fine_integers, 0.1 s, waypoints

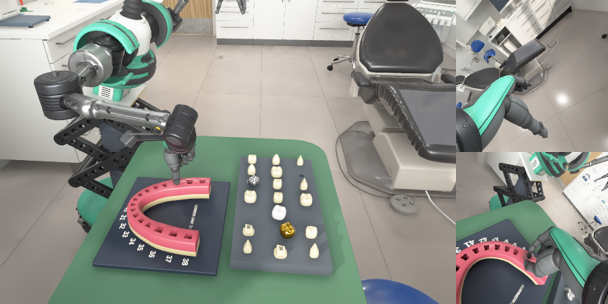R 378 -537 78, 0 1 -100, -35 94 0, 11, tips 16 28 124, 16 66 126, 6 43 74, -10 40 66, -22 39 60. L 408 435 279, 0 0 -100, -100 0 0, 96, tips 15 12 123, 21 -106 124, 4 -106 125, -13 -107 122, -28 -104 102. Base. Camera 584 -1186 584, -10 83 -55, 99 11 -1
37757,-53707,7785,-5545,30889,84,1140,1562,2815,12403,1557,6576,12572,637,4335,7398,-987,4038,6571,-2163,3944,5953,40812,43466,27852,-22219,22201,-58,9600,1503,1200,12308,2110,-10566,12424,400,-10619,12530,-1255,-10690,12154,-2815,-10437,10222,0,0,0

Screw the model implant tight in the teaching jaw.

37723,-53736,7726,-5514,30951,21,543,1462,3215,12503,1557,5976,12572,637,4353,7394,-993,4133,6515,-2118,3943,5889,40802,43521,27918,-22220,22226,-6,9600,1503,1200,12308,2110,-10566,12424,400,-10619,12530,-1255,-10691,12154,-2815,-10437,10222,-15,13,2
